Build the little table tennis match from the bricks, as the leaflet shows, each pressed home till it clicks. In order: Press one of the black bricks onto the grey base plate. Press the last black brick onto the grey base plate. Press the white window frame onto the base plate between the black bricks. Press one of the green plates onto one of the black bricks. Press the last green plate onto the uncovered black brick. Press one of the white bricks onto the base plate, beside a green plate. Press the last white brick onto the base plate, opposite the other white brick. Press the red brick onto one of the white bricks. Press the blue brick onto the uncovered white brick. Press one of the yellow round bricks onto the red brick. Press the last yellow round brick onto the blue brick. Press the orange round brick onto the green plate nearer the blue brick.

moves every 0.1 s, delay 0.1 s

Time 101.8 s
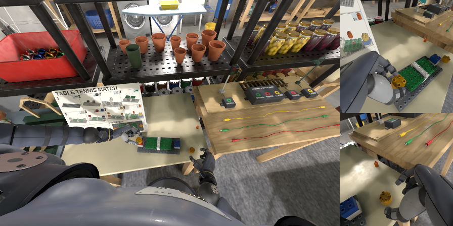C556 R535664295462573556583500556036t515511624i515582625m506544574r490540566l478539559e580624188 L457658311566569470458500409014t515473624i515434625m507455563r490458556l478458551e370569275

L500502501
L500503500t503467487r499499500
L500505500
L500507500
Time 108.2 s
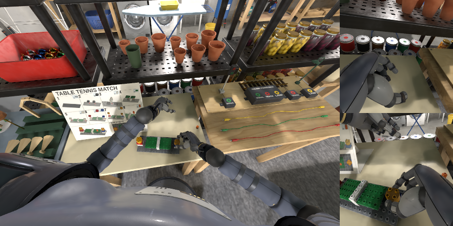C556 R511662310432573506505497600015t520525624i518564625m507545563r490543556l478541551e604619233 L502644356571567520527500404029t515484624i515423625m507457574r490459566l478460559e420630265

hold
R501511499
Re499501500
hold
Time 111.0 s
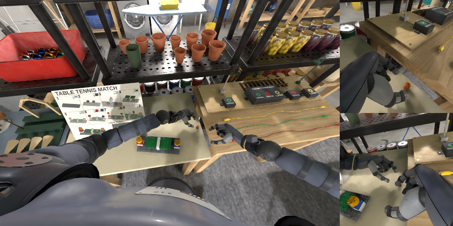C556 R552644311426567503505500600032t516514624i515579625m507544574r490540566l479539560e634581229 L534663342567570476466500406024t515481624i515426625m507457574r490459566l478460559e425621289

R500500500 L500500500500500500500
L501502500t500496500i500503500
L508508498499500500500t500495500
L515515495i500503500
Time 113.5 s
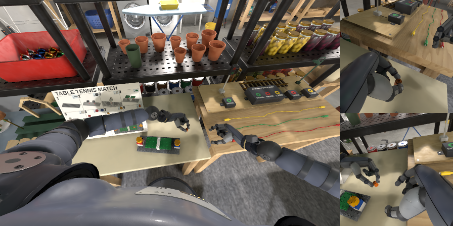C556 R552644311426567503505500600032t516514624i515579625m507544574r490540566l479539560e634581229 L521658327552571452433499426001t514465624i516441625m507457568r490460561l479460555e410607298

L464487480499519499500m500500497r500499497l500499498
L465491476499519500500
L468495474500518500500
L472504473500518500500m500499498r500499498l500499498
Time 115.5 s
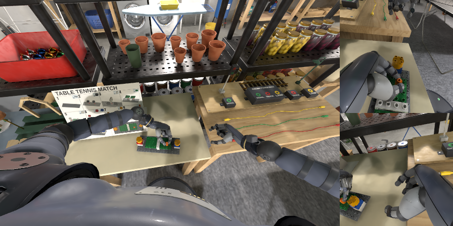C556 R552644311426567503505500600032t516514624i515579625m507544574r490540566l479539560e634581229 L495663309524569432406501467002t516465624i516441625m507455563r490457556l478458551e399605292

L499501500
Le499497502
L499500499
L500500498
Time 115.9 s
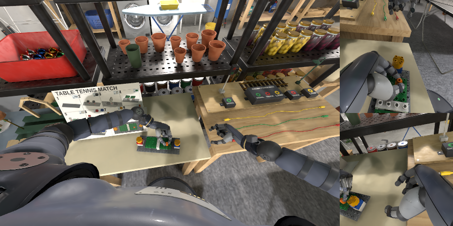C556 R552644311426567503505500600032t516514624i515579625m507544574r490540566l479539560e634581229 L495663309524569432406501467002t516465624i516441625m507455563r490457556l478458551e399605292

L501500499
L502500500
L501500501
L500500502
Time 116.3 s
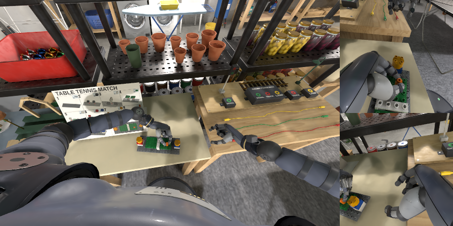C556 R552644311426567503505500600032t516514624i515579625m507544574r490540566l479539560e634581229 L495663309524569432406501467002t517465624i516441625m507455563r490457556l478458551e400604292

L499501501
hold
L500501499
Lt502477491
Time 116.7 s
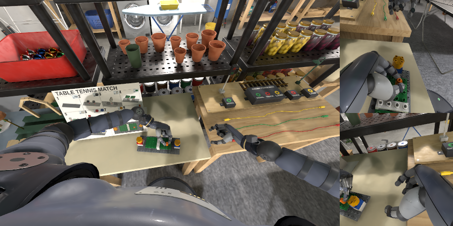C556 R552644311426567503505500600032t516514624i515579625m507544574r490540566l479539560e634581229 L495663309525569432406501467002t517465624i516441625m507455563r490457556l478458551e400604292

hold
hold
L499504499
L499506499
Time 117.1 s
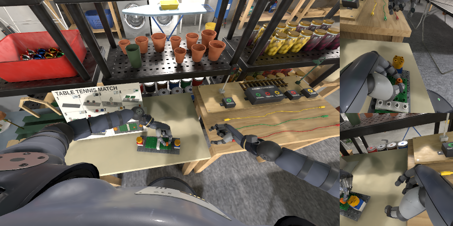C556 R552644311426567503505500600032t516514624i515579625m507544574r490540566l479539560e634581229 L495663309525569432406501467002t517465624i516441625m507455563r490457556l478458551e400604292

L500507499
L500507500
hold
Lt500476490
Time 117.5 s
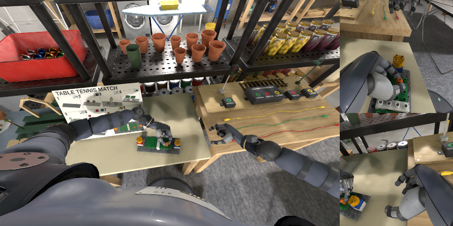C556 R552644311426567503505500600032t516514624i515579625m507544574r490540566l479539560e634581229 L495664310525569432406501467003t518465624i516441625m507455563r490457556l478458551e401605293

L499506499
hold
L499505499t499482493i502517493
L499502499t500494498i501506498
L500500500t500501500i500499500
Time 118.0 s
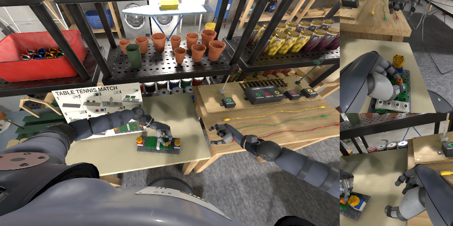C556 R552644311426567503505500600032t516514624i515579625m507544574r490540566l479539560e634581229 L495664309525569432406501467003t517466624i516441625m507455563r490457556l478458551e400605292

L500499500t501502500i501498500
L500498500t501503500i500497500
L500497500t501503500i500496500
L500495500500499500500t499512500i499488500m500501505r500502504l500501504
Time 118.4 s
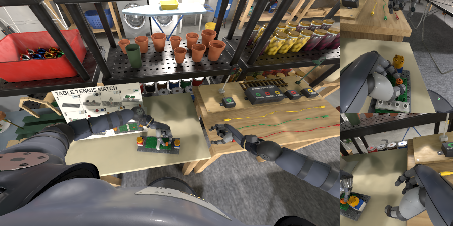C556 R552644311426567503505500600032t516514624i515579625m507544574r490540566l479539560e634581229 L495663309524569432406501467008t518469624i516438625m507455563r490457556l478458551e400605292

L498487503499497500500t498516500i499484500m500502507l500501503
L498478507499494500500t497513500m500502507r500502507l501502506
L503469512499489500500m499500506r500501504l500501503
L510465515499485499500m499500504r500500504l500500503
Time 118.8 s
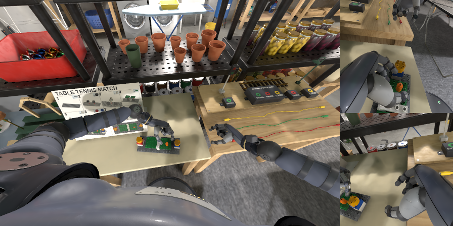C556 R552644311426567503505500600032t516514624i515579625m507544574r490540566l479539560e634581229 L495657311529569433408500460030t516484624i515422625m507457570r490459562l478460556e397602292

L521468517499483499500m500500503r500500502l500500502
L532475519499482499500r500500502e505493512
L536481521499482499500r500500502
L534485522499484500500l501500501
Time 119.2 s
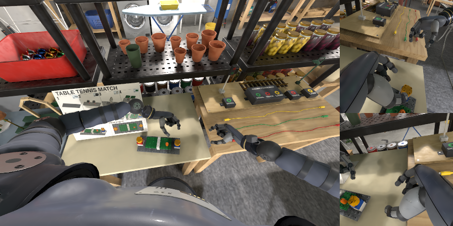C556 R552644311426567503505500600032t516514624i515579625m507544574r490540566l479539560e634581229 L506644320546568442421501439032t515486624i515421625m506457574r490459565l478461558e395598295

L526496515499489500500r500501501
L518506507500494499500
L509508501
L503503499500499500500
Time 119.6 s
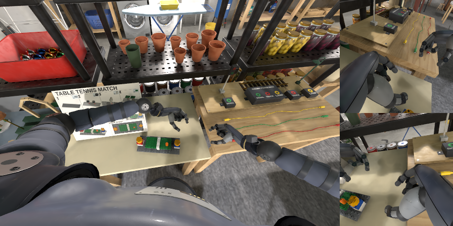C556 R552644311426567503505500600032t516514624i515579625m507544574r490540566l479539560e634581229 L516643325554567448430500428032t515486624i515421625m507457574r490460566l479461559e401599299

hold
hold
hold
hold
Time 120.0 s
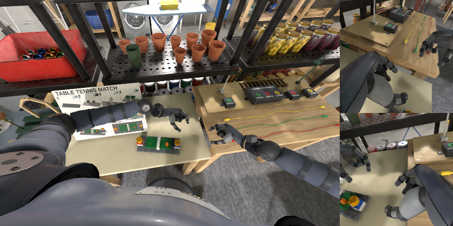C556 R552644311426567503505500600032t516514624i515579625m507544574r490540566l479539560e634581229 L517644325554567448431500428032t515486624i515421625m507457574r490460566l479461559e402600299

hold
hold
hold
hold
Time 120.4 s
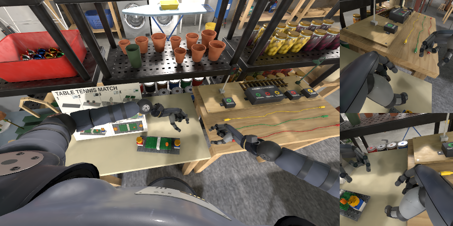C556 R552644311426567503505500600032t516514624i515579625m507544574r490540566l479539560e634581229 L516644325554567448431500428032t515486624i515421625m507457574r490460566l479461559e402600299

hold
hold
hold
hold
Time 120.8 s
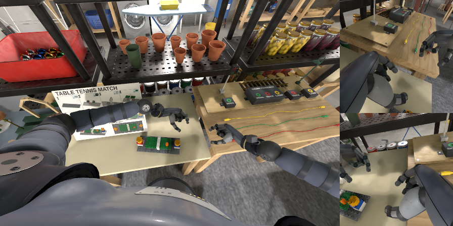C556 R552644311426567503505500600032t516514624i515579625m507544574r490540566l479539560e634581229 L516644325554567448431500428032t515486624i515421625m507457574r490460566l479461559e402600299

done
